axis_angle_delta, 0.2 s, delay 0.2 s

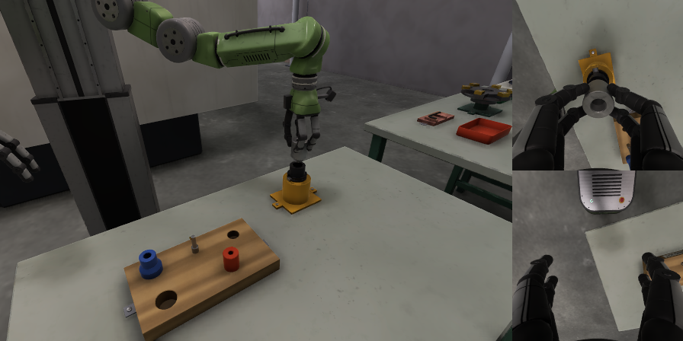R 381 -79 239, 0 0 -100, 0 100 0, 126, tips 18 -74 147, 18 74 147, -18 74 147, -18 -74 147. L 330 579 182, 0 0 -100, 100 1 0, 24, tips 19 20 146, 18 -19 146, -18 -18 146, -18 20 146. Base. Camera 932 268 497, -82 26 -51, 30 95 -1

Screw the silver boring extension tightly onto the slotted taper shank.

right position: 0.0 0.0 0.0; rotation: 0.96 0.26 -0.02 0.1
left position: 0.1 0.0 -0.4; rotation: 0.20 -0.18 0.96 0.1; gripper: 0.9; thumb: -0.1 -1.3 -0.4; index: 0.1 2.1 -0.8; middle: 0.1 2.0 -0.8; ring: 0.1 -2.1 -0.8
base: 0.0 0.0 0.0
